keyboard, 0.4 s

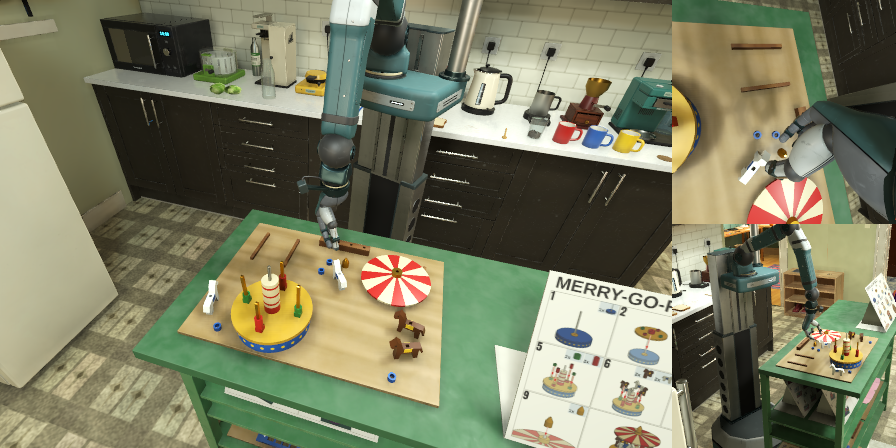R 18 550 649, 22 82 -53, -27 57 78, 21, tips 15 22 124, 16 72 125, 6 44 74. Base. Camera 1543, 3 60 80, 100 -5 0

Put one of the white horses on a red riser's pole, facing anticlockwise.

> d5 f15 s11 q1
